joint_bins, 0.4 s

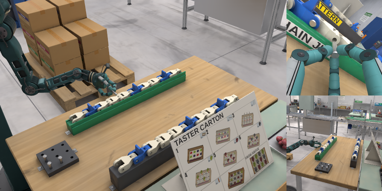R joints 28 2 104 -46 -31 126, 422 -375 58, 1 -100 0, -98 -1 18, 10, tips 0 -12 152, 12 7 152, -12 7 152. Torso joints 589. Base. Camera -152 -1472 921, 46 66 -59, 80 -60 -4

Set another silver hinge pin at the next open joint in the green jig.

128 130 125 125 128 130 0 128 128 128 128 128 128 128 128 128 128 128 128 128
